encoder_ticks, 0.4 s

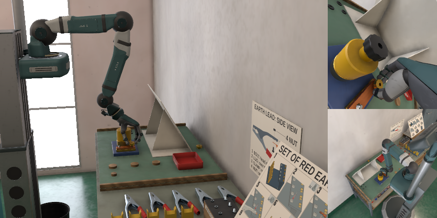R joints 6 78 123 -59 -22, 421 -38 70, 3 -23 -97, 98 19 -1, 24, tips 15 26 124, 24 64 126, 6 64 125. Torso joints 903. Base. Camera 237 -1801 685, 18 95 -25, 98 -19 -1
2120,2932,3449,1376,1802,24,15,26,124,24,64,126,6,64,125,903,0,0,2048

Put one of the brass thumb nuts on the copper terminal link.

2120,2933,3449,1376,1802,28,15,25,124,24,69,126,7,68,125,903,0,0,2048
